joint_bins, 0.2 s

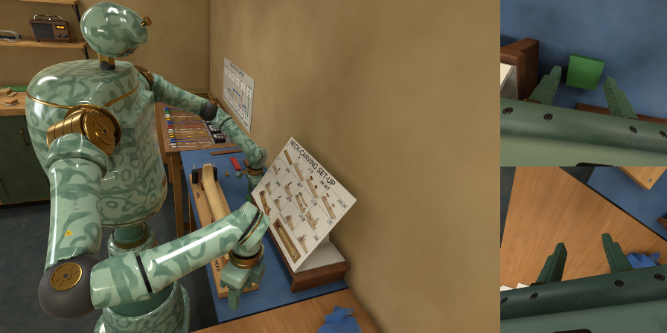R joints 26 68 -25 108 111 -119 100, 380 -428 1079, 0 -1 -100, 56 83 0, 53. L joints 65 26 -96 64 95 -75 79, 497 200 892, 0 1 -100, -25 97 0, 64. Torso joints 490. Base. Camera 313 -816 1656, 13 85 -51, 99 -11 8

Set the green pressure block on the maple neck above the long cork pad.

128 128 128 128 128 128 128 123 123 124 129 119 125 133 123 148 128 128 128 128
